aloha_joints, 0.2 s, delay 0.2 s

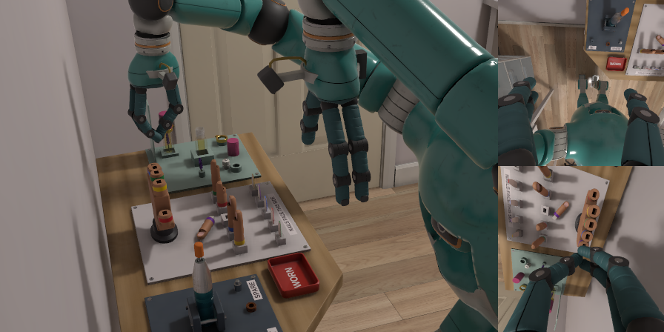R joints 148 74 -84 78 109 -105 21, 586 -266 978, 8 3 -100, 95 30 9, 0, tips 0 -6 145, 12 3 146, -12 3 146. L joints 170 66 -83 89 -47 115 -21, 417 140 1098, 0 0 -100, 0 -100 0, 126, tips 0 75 145, 12 -74 147, -12 -74 147. Torso joints 256. Base. Camera 668 794 1484, -20 -85 -49, -97 25 -5
[2.961, 1.149, -1.451, 1.558, -0.824, 2.011, -0.367, 1.00, 0.000, 0.075, 0.145, 0.012, -0.074, 0.147, -0.012, -0.074, 0.147, 2.580, 1.293, -1.467, 1.362, 1.899, -1.829, 0.364, 0.00, 0.000, -0.006, 0.145, 0.012, 0.003, 0.146, -0.012, 0.003, 0.146, 0.256, 0.000, 0.000, 0.000]

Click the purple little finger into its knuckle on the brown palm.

[2.961, 1.150, -1.451, 1.558, -0.824, 2.011, -0.367, 1.00, 0.000, 0.075, 0.145, 0.012, -0.074, 0.147, -0.012, -0.074, 0.147, 2.573, 1.339, -1.446, 1.526, 1.975, -1.789, 0.662, 0.26, 0.000, -0.026, 0.146, 0.012, 0.024, 0.146, -0.012, 0.024, 0.146, 0.256, 0.000, 0.000, 0.000]
